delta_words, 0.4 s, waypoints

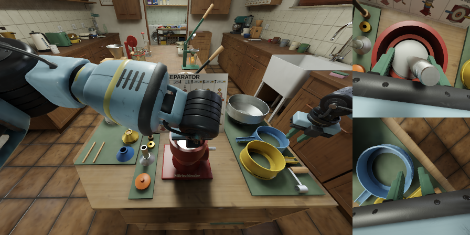R 502 396 315, 10 98 15, 86 -1 -50, 28. L 42 324 258, -1 89 47, 100 1 1, 64. Base. Head 0 42. Camera 1287, 0 67 74, 100 0 0

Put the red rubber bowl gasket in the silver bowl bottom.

R up 1 tipaway 0 L down 6 open 3 B499500500
